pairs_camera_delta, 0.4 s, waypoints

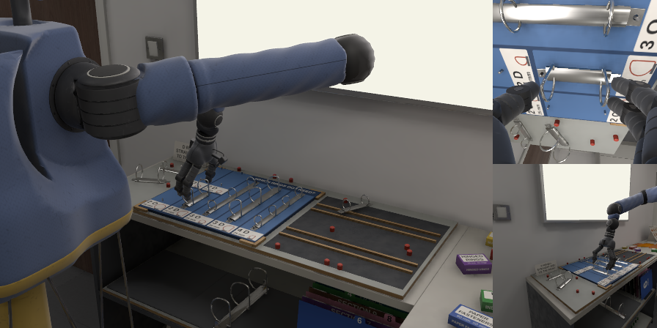R -156 67 1868, -19 79 58, -59 38 -71, 95, tips 0 -60 177, 15 58 178, -15 58 178. Base. Camera 1599, -1 -93 -36

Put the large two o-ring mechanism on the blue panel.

position x=+0 y=-21 z=-8 grip=+1 thumb thumb_x=+0 thumb_y=+0 thumb_z=+0 index index_x=+0 index_y=+0 index_z=+0 middle middle_x=+0 middle_y=+0 middle_z=+0 | base forward=+0 left=+0 turn_left=+0.0
